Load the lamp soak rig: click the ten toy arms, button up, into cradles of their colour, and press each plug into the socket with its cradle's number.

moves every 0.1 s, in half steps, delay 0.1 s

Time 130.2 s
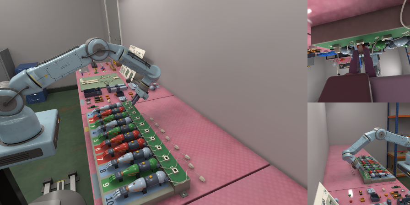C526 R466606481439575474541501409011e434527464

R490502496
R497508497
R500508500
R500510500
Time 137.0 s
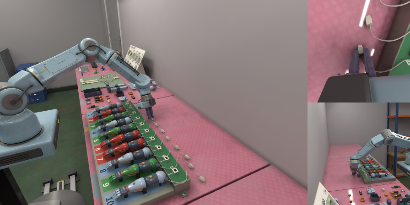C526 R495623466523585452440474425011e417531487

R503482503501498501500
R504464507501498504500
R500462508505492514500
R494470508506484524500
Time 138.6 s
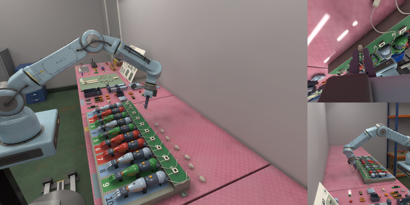C526 R485607470471592474506474404011e431520463

R477498497511480531500
R477498497511480531500
R477500497508482531500
R477498497508482531500
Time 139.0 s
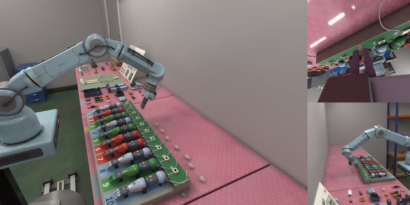C526 R481607469456586475523484404011e435523460

R477498497509480530500
R479498495509482527500
R486498497507486521500
R490500498504492516500
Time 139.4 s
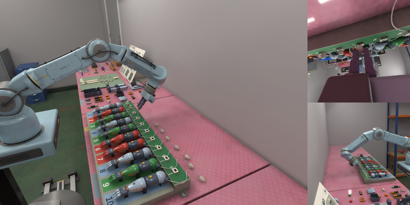C526 R476606468442577474538497408011e438527458

R494500500501496507500
hold
hold
hold
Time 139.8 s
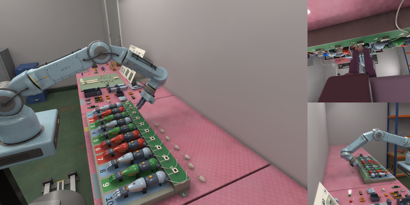C526 R475606468439575473541500409011e439529457

R493500496
R485502493
R480502491501498499500
R480502491
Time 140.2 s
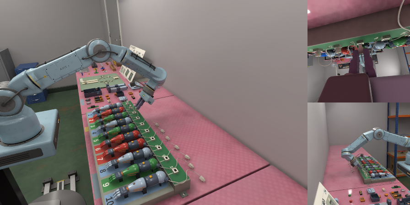C526 R473606467439575473541500409011e438527457

R486502494
R492504497
R496506498
R499508499
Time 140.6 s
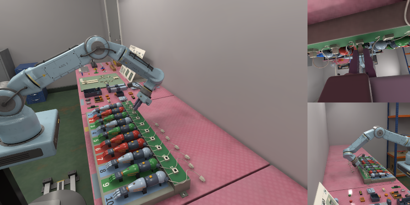C526 R470607466440575473542501409011e437524457

R500510500
R500512500
R499514499
R499518499
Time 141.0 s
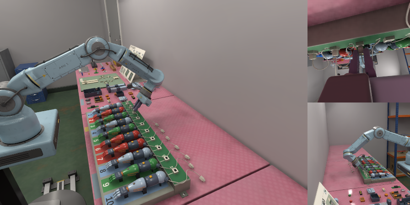C526 R470608466440575473542500409011e437525457

R497520497
R496520498
hold
hold
R499508499
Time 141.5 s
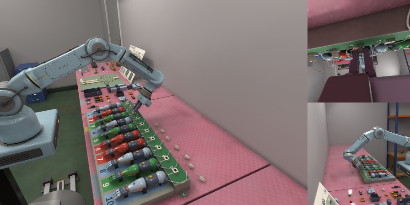C526 R470609466440575473542500409010e437525457

R500500500
R500498500
hold
hold
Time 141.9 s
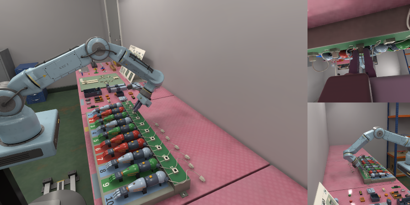C526 R470609466440575473542500409010e437525457

R500498500500500500512
hold
hold
hold
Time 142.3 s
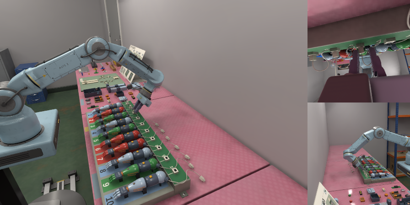C526 R470609466440575473542501409023e437525457

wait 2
R500498503
R500496506
R504492507503500494500
R510488507506500489500
R514480509509500480500
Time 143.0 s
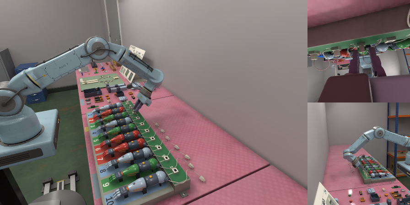C526 R471608467441577473542501409023e437524457

R520474509512502472500
R524472505508508468500
R527476496501514469500
R528482492495518472500
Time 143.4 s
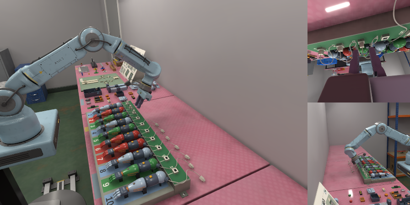C526 R475603468457588480539498408023e432514456

R527482488494522473500
R526482489491522473500
R526482489491522473500
R526482489492522472500
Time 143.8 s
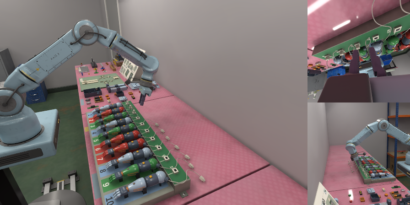C526 R481599466473594480523487404023e428508456

R527484485491522473500
R527482488491524473500
R527484488491522473500
R526486487492522472500
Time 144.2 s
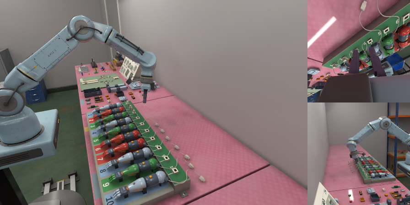C526 R487595463489597477502477403023e423505459

R527492488492522472500
R527508488491522473500
R526524487492522474500
R526538487491524473500
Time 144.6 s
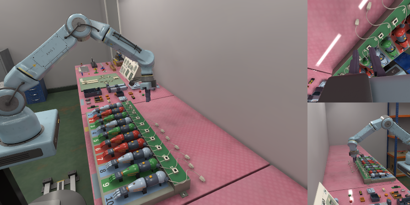C526 R492594460505596471481472406023e420504463

R526548487491524473500
R524556488491522473500
R526556484491522473500
R524552488492520474500
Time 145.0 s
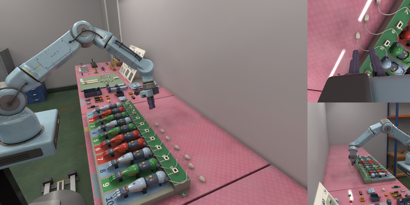C526 R498604457518591462459472413023e421513471

R523546489494518476500
R516536491495516480500
R510522493496510487500
R504512496
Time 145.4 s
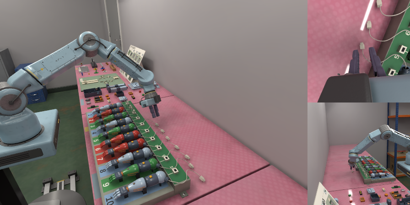C526 R503614455528584454442476422023e421524479

hold
R500500500500500500500
hold
R500502500
R497518497496502501500
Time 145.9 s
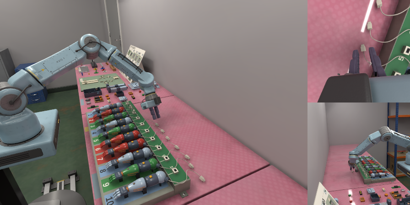C526 R503615454529583453440477423023e421526480

R494534494494504503500
R493536493496502501500
R493526490
R496514496499500501500
